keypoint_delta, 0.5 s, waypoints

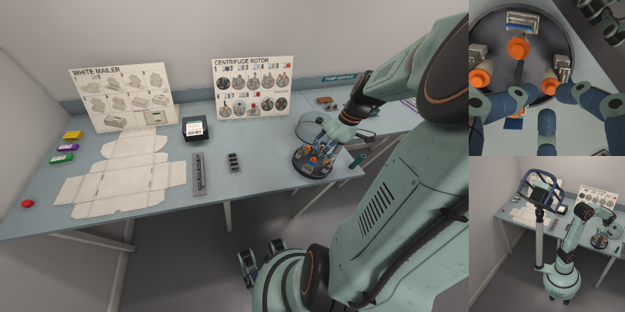R 340 468 373, -8 100 -4, -86 -9 -50, 19, tips 0 -18 147, 15 9 146, -15 9 147. Base. Head -17 53. Camera 1477, 0 80 60, 100 0 0

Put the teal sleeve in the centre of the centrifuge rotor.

R633485506510498500513503514t500500500i500500500m500499500
